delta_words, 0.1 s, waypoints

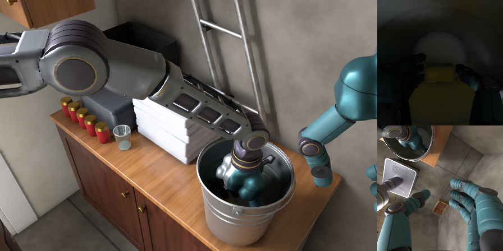R 273 403 329, 1 100 0, 97 -1 -25, 60, tips 0 -45 232, 37 42 234, 0 43 235, -37 43 234. L 160 874 591, 1 100 2, 55 1 -83, 95, tips 0 62 232, 37 -53 234, 0 -62 234, -37 -61 234. Camera 934, 0 66 76, 100 0 0

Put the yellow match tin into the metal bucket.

R up 1 near 1 tipaway 0 close 1t500500500i500500500m500500500r500500500 L right 1 down 15 away 1 tipright 1 close 15t500489499i500500500m500510499r500510499
